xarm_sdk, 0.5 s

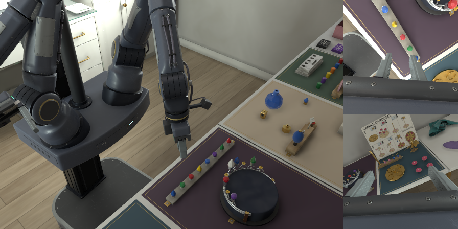R 202 -353 300, 92 -19 -36, -29 -92 -27, 110. L 460 -3 136, 17 -3 -98, 71 -69 15, 35. Base. Camera 804 -520 809, -45 61 -65, 80 60 0
right.set_servo_cartesian([201.6, -353.0, 300.2, -143.0, -63.5, -51.7])
right.set_gripper_position(850)
left.set_servo_cartesian([459.8, -2.5, 136.4, 171.5, -5.6, 46.9])
left.set_gripper_position(267)
base.move(0.0, 0.0, 0.0)

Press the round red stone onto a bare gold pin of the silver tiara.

right.set_servo_cartesian([201.6, -353.0, 300.1, -142.9, -63.6, -51.8])
left.set_servo_cartesian([483.9, -4.4, 81.1, 178.7, -19.2, 21.6])
left.set_gripper_position(243)
base.move(0.0, -0.1, 0.0)
